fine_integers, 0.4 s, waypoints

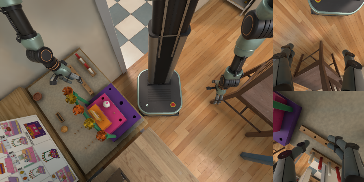R 134 -512 875, 10 16 -98, -26 -95 -18, 48, tips 0 -33 146, 12 33 147, -12 32 147. L 144 333 625, -3 12 -99, -100 1 4, 126, tips 0 75 145, 12 -74 147, -12 -74 147. Base. Camera 429 -130 1592, -30 -6 -95, 1 100 -7
13385,-51164,87473,-29387,3961,-1172,4815,0,-3303,14593,1152,3253,14701,-1151,3190,14692,14391,33319,62476,-21611,21861,1736,12610,0,7512,14546,1152,-7406,14654,-1151,-7406,14655,0,0,0

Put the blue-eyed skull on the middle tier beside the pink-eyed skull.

9833,-67369,86872,-31224,2304,-4019,4817,0,-3310,14591,1152,3258,14695,-1151,3195,14687,14374,33305,62486,-21610,21859,1720,12610,0,7515,14544,1152,-7410,14652,-1151,-7410,14652,8,-2,2
